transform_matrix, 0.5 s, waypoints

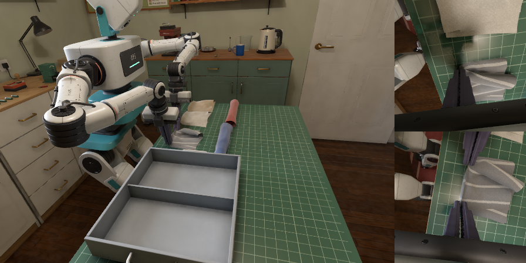R 317 -166 25, 1 26 -97, 100 -3 0, 4. L 326 -57 27, -1 -26 -97, 100 -5 1, 2. Base. Camera 589 -904 508, -17 85 -50, 98 17 -5
right matrix: 0.031 0.999 0.008 0.317 0.965 -0.032 0.260 -0.166 0.260 0.000 -0.965 0.025; gripper: 0.004
left matrix: 0.050 0.999 -0.008 0.326 0.965 -0.050 -0.257 -0.057 -0.257 0.005 -0.966 0.027; gripper: 0.002
base: 0.000 0.000 0.000

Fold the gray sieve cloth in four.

right matrix: 0.031 0.999 0.007 0.295 0.964 -0.032 0.263 -0.165 0.263 -0.001 -0.965 0.022; gripper: 0.030
left matrix: 0.049 0.999 -0.010 0.304 0.967 -0.050 -0.251 -0.054 -0.251 0.003 -0.968 0.022; gripper: 0.030
